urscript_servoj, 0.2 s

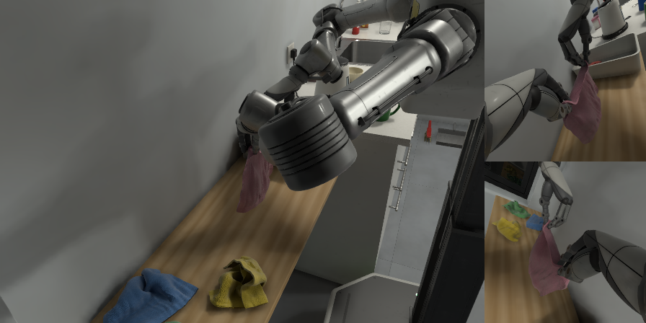R joints 61 44 -90 135 13 -62 73, 468 29 286, 12 13 -98, 66 73 17, 1, tips 17 44 134, 26 59 136, 7 63 138, -11 52 131. L joints 46 81 -78 138 31 -26 40, 480 190 285, 10 -15 -98, -56 81 -18, 0, tips 18 -47 133, 23 -64 136, 6 -63 136, -11 -56 131. Torso joints 927. Camera 139 1014 818, 35 -77 -54, -92 -38 -6
servoj([1.0724, 0.7739, -1.5727, 2.3591, 0.2194, -1.0741, 1.2777]) # right
rq_move(251) # right
set_thumb([0.017, 0.044, 0.134]) # right
set_index([0.026, 0.059, 0.136]) # right
set_middle([0.007, 0.063, 0.138]) # right
set_ring([-0.011, 0.052, 0.131]) # right
servoj([0.7999, 1.4058, -1.3637, 2.4065, 0.5430, -0.4588, 0.6903]) # left
rq_move(255) # left
set_thumb([0.018, -0.047, 0.133]) # left
set_index([0.023, -0.064, 0.136]) # left
set_middle([0.006, -0.063, 0.136]) # left
set_ring([-0.011, -0.056, 0.131]) # left
set_torso([0.927])

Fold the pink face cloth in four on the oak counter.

servoj([1.0340, 0.7610, -1.5901, 2.3661, 0.1713, -1.0935, 1.2812]) # right
rq_move(255) # right
set_thumb([0.019, 0.059, 0.129]) # right
set_index([0.024, 0.049, 0.132]) # right
set_middle([0.006, 0.053, 0.133]) # right
servoj([0.7352, 1.3977, -1.3461, 2.4159, 0.4764, -0.4664, 0.7095]) # left
set_thumb([0.021, -0.074, 0.118]) # left
set_index([0.021, -0.042, 0.127]) # left
set_middle([0.006, -0.051, 0.131]) # left
